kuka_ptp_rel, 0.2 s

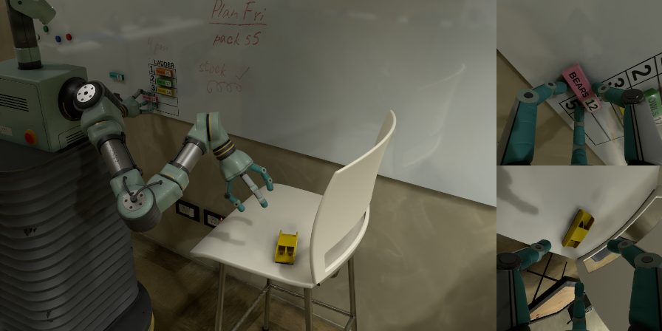R joints -49 43 76 131 92 -134 103, 127 -676 860, 11 -56 -82, 25 -79 57, 95, tips 0 -56 146, 48 28 146, -48 28 146. L joints 57 33 -85 83 -28 -55 -52, 731 166 830, 99 -13 1, -1 0 100, 44, tips 0 30 147, 26 -15 146, -26 -15 147. Torso joints 264. Base. Camera -886 -1164 1521, 80 41 -44, 46 -89 0

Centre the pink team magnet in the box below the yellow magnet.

R: GRIP(95.4)
L: PTP_REL {A1 -0.32, A2 -0.18, A3 0.04, A4 -0.44, A5 -0.61, A6 0.10, A7 0.42}
L: GRIP(47.1)
L: SET_thumb({thumb_x 0.0, thumb_y 3.2, thumb_z -0.2})
L: SET_index({index_x 2.2, index_y -1.2, index_z -0.6})
L: SET_middle({middle_x -1.3, middle_y -0.7, middle_z 0.0})
